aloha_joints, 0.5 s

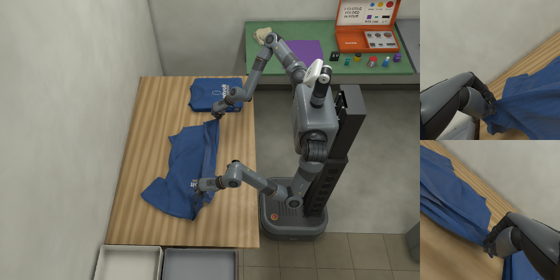R joints 73 86 -112 124 13 -39 100, 526 -252 88, 5 1 -100, 100 3 5, 0, tips 16 40 124, 24 51 125, 6 52 125, -13 47 121. L joints 7 19 0 121 10 -72 13, 592 304 197, 32 1 -95, -95 -3 -32, 0, tips 16 -38 125, 24 -54 125, 6 -52 127, -13 -48 121. Torso joints 685. Base. Camera 443 1104 1758, 6 -58 -81, -100 -4 -5
[0.126, 0.325, 0.005, 2.107, 0.176, -1.253, 0.229, 0.00, 0.016, -0.038, 0.125, 0.024, -0.054, 0.125, 0.006, -0.052, 0.127, -0.013, -0.048, 0.121, 1.272, 1.498, -1.958, 2.166, 0.228, -0.676, 1.748, 0.00, 0.016, 0.040, 0.124, 0.024, 0.051, 0.125, 0.006, 0.052, 0.125, -0.013, 0.047, 0.121, 0.685, 0.000, 0.000, 0.000]

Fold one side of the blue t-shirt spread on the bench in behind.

[0.145, 0.337, 0.021, 2.117, 0.194, -1.283, 0.227, 0.00, 0.021, -0.070, 0.110, 0.023, -0.035, 0.117, 0.006, -0.039, 0.120, -0.013, -0.048, 0.121, 1.359, 1.582, -1.968, 2.236, 0.312, -0.680, 1.672, 0.00, 0.021, 0.071, 0.110, 0.022, 0.032, 0.116, 0.006, 0.042, 0.120, -0.012, 0.047, 0.121, 0.685, 0.000, 0.000, 0.000]
